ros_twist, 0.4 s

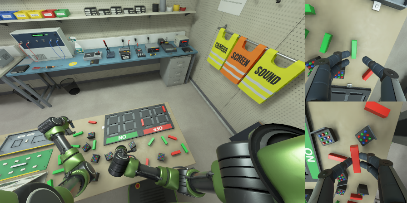R 287 132 875, 0 1 -100, -98 -19 0, 13, tips 0 -16 145, 12 14 146, -12 15 146. L 568 536 874, 6 6 -100, 98 18 7, 29, tips 0 24 145, 12 -23 146, -12 -23 146. Base. Camera 109 -13 1626, 64 -12 -76, -19 -98 0

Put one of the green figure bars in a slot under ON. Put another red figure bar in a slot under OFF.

right_twist: {linear: {x: 0.000, y: 0.000, z: 0.000}, angular: {x: 0.00, y: 0.00, z: 0.00}}
right_gripper: {position: 0.000}
right_thumb: {thumb_x: 0.000, thumb_y: 0.000, thumb_z: 0.000}
right_index: {index_x: 0.000, index_y: 0.000, index_z: 0.000}
right_middle: {middle_x: 0.000, middle_y: 0.000, middle_z: 0.000}
left_twist: {linear: {x: 0.000, y: 0.001, z: -0.046}, angular: {x: -0.08, y: 0.11, z: 0.01}}
left_gripper: {position: 0.030}
left_thumb: {thumb_x: 0.000, thumb_y: 0.000, thumb_z: 0.000}
left_index: {index_x: 0.000, index_y: 0.000, index_z: 0.000}
left_middle: {middle_x: 0.000, middle_y: 0.000, middle_z: 0.000}
cmd_vel: {linear: {x: 0.000, y: 0.000}, angular: {z: 0.000}}
